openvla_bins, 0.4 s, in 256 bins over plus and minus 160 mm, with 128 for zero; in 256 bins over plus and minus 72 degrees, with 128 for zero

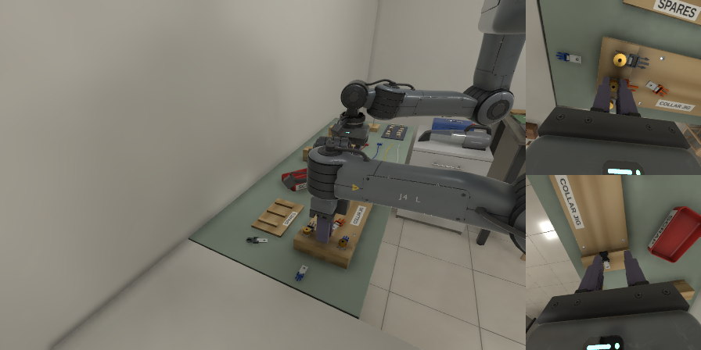R 261 -37 801, 4 88 47, -85 -22 48, 38. L 148 141 618, 4 88 47, 50 -43 75, 16. Base. Camera 1279, -4 -88 -47

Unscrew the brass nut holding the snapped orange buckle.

128 128 128 128 128 128 104 128 128 128 126 91 109 0 128 128 128
